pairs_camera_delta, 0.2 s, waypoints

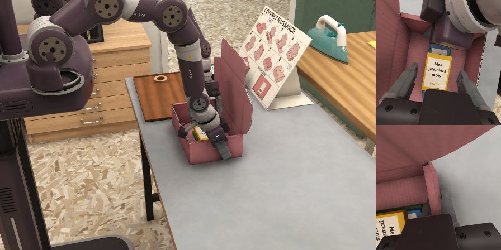R 116 88 1417, 40 73 55, 24 49 -84, 13. L 59 -16 1458, 12 99 12, -97 14 -20, 77. Base. Camera 1632, -2 -86 -52

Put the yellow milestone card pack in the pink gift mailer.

R: position x=+0 y=+0 z=+0 rotation rx=-0.1 ry=+0.2 rz=-0.2 grip=-9 | L: position x=-4 y=-28 z=-4 rotation rx=+0.0 ry=-0.5 rz=-0.2 | base forward=+0 left=+0 turn_left=+0.0
